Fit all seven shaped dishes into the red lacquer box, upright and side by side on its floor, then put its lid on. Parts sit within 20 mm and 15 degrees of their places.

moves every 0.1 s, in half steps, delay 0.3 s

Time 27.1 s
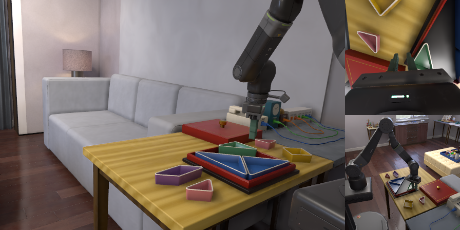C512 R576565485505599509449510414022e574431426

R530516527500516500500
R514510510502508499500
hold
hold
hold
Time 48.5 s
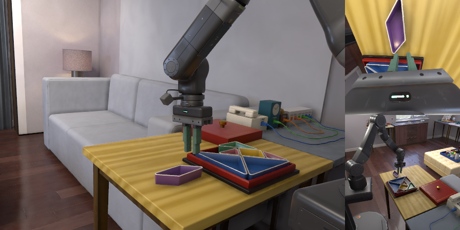C512 R509566426508599493432511573022e536429393

R489510489
hold
hold
hold
hold
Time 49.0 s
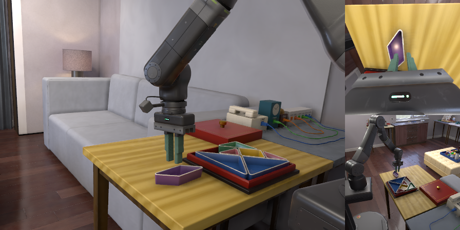C512 R501569420507599492431511572022e531432389

hold
R504498501
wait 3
R502508499
R500520500
R500524500
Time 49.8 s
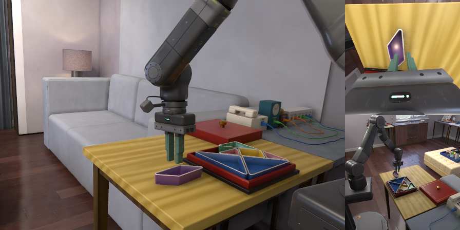C512 R502569420507599492431511572022e531432390

R500520500500500500478
R502514499
R502508499
R502502501
hold
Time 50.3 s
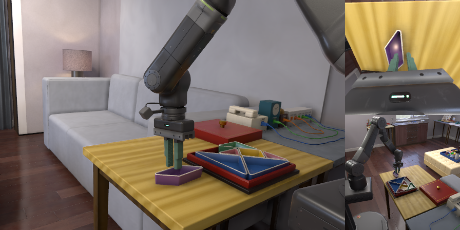C512 R501574420508599492431511572022e528435391

hold
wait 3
R504478501
R510456507
R525436528500502500500
R541432553500504500500
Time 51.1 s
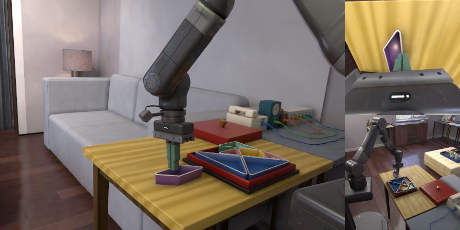C512 R501575421507599492431511572002e527436391

R560450577500506500500
R570476590500506500500
R575494598500506500500
R575502598501508498500
R570506590501508498500
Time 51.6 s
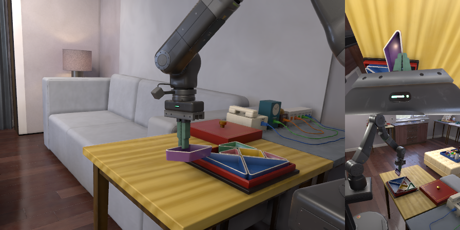C512 R511561434507599492433510574002e542427397

R563508580
R545506556502504501500
R526504534
R513500514
hold
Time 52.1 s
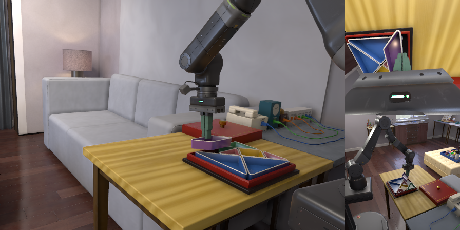C512 R529562458507599491438511577002e550431411

hold
hold
hold
hold
R499498498
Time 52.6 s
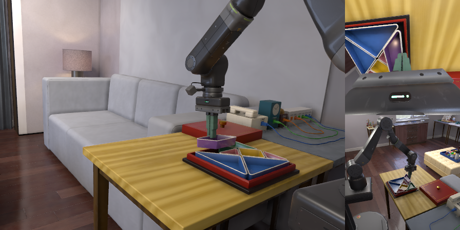C512 R532562461506599492438510578002e550431413

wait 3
R501506498
R499516498
R498526499502500499500
R500532500
R501530498
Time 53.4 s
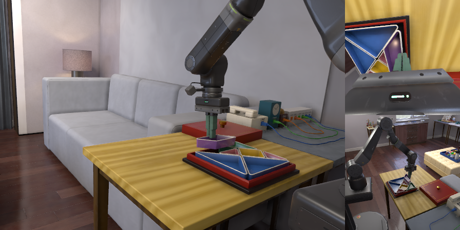C512 R531563461506599492438510578002e550431413

R502524499
R502516499
R502510499500500500512
hold
hold
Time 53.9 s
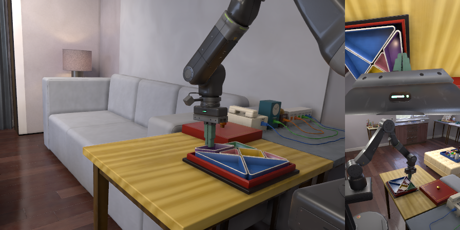C512 R531571461507599493438510578002e546436416

hold
hold
hold
R501478498
R503454503
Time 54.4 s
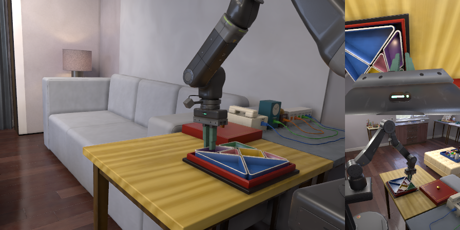C512 R531572461507599493438510578014e546437417

R510438524501500502500
R518436549501500502538
R526456580501500502500
R536480603503500503500
R540496617503500503500
R541498619503500503500
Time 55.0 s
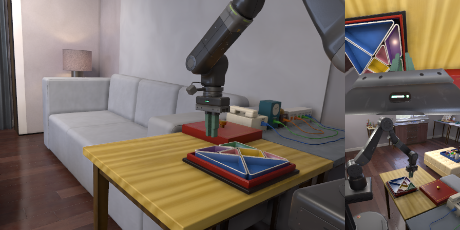C512 R533560466506600493438509578014e552431414

R541502619505500504500
R540504619
R540504619505500504500
R540504619505500504500
R538504610
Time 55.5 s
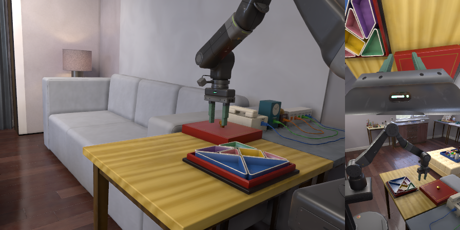C512 R543558497503600496438505578052e559441429

R531504596504500501500
R522502569
R514500539503500503500
R506498516
hold
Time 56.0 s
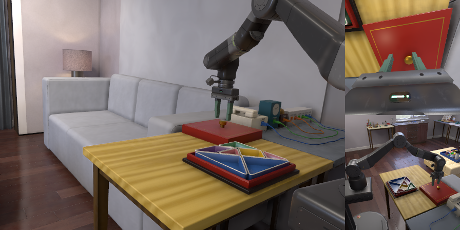C512 R553560527501600498438502578052e564460446

hold
hold
hold
R499514498
R499528498
R499536496
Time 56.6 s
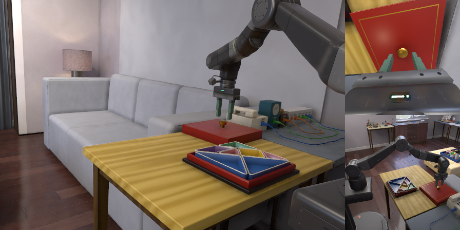C512 R555560533500600500438500578052e566464449

R499532498500500500460
R499522498500500500460
R501512498500500500460
hold
R501500498
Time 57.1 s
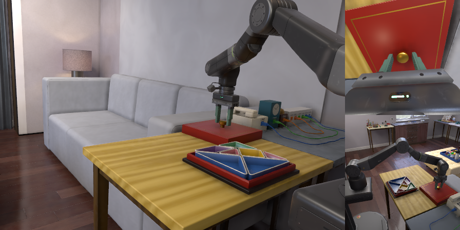C512 R554568533500600499438500578052e565467450

hold
hold
R501498498502500499460
R501498498502500499490
R501498498500500500490
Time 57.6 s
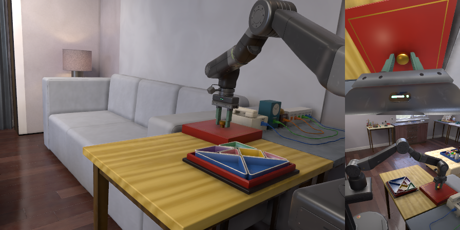C512 R555569533500600499438500578033e565468451

R501498498500500500490
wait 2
R500476494
R500454485
R498434462
R498428433500502500500
R498446404
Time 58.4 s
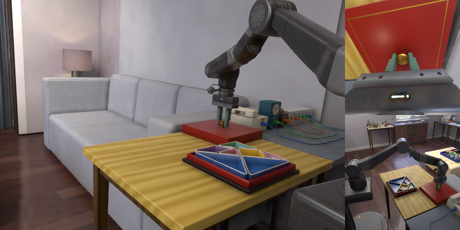C512 R555566532500600500438500579031e565465449

R498472387500502500500
R498490379
R499496377498504499500
R497500375
R499500377
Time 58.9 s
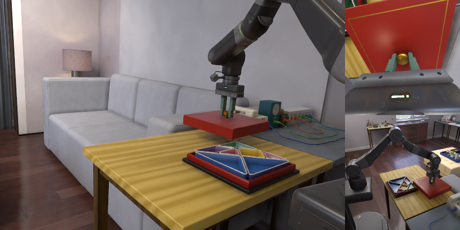C512 R554555513500600501439499579031e566445436

R499500377500502500500
R499500377500504500500
R499500377
R498500379498502499500
R498500387
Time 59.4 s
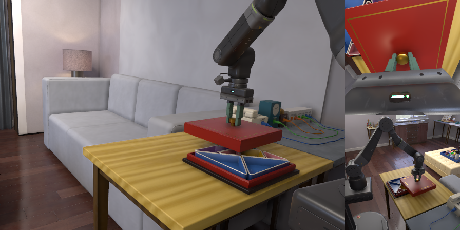C512 R554555477500600501441499581031e566426415

R498500402498502501500
R499500429
R502500457
R501498482
hold
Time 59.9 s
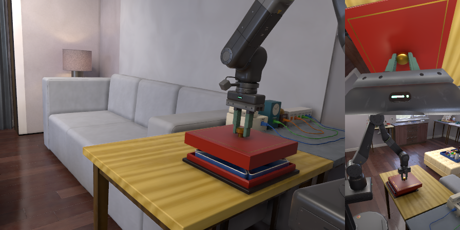C512 R553556448500600500443500582031e565418401

hold
hold
R501502498
R501508498
R501518498
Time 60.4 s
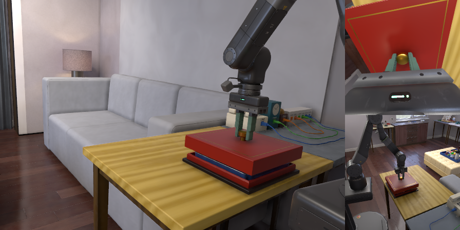C512 R553556444500600499443500582031e565417400

R499524498
R499526498
R501524498
R502520499
R502514499
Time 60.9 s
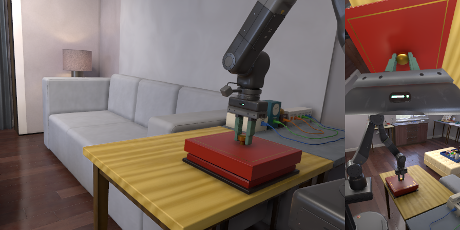C512 R553560444500600500443500582031e563420403

R501508498
R501506498500500500521
hold
R501502498500500500500
hold
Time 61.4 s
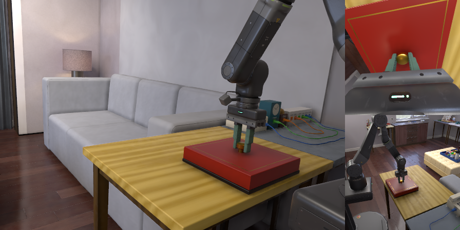C512 R552566444500600500443500582031e560423407

hold
hold
hold
hold
R502486499
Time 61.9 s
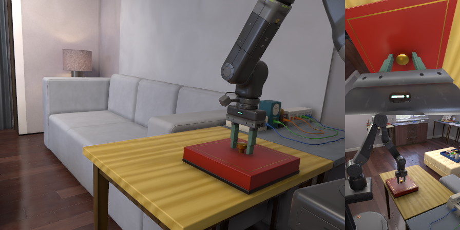C512 R552566444500600500443500582052e559423407

R502468499
R501444498
R501426498
R501416498
R502420499
R500438500
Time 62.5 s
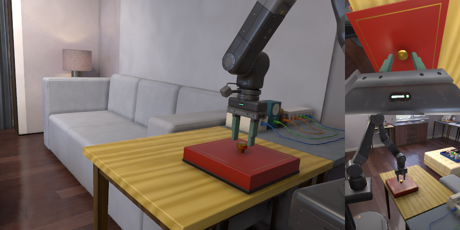C512 R552556444500600500443500582052e565417399

R500460500
R500480500
hold
hold
hold
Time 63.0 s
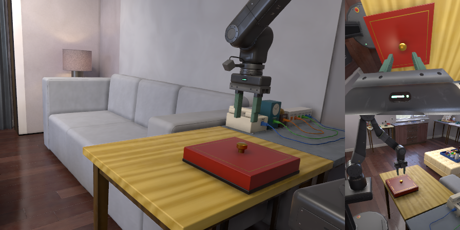C512 R552541444500600500443500582052e572411389

hold
hold
hold
hold
hold
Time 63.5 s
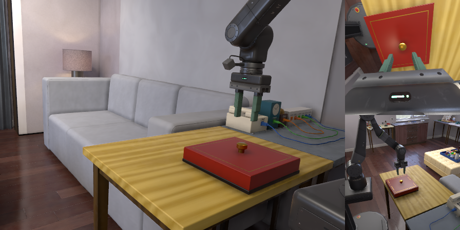C512 R552541444500600500443500582052e572411389

hold
hold
hold
hold
hold
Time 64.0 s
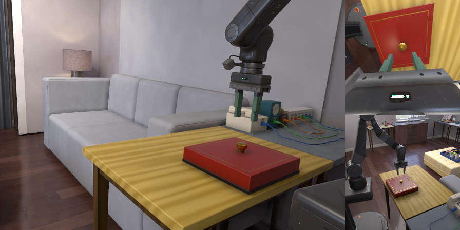C512 R552541444500600500443500582052e572411389

done
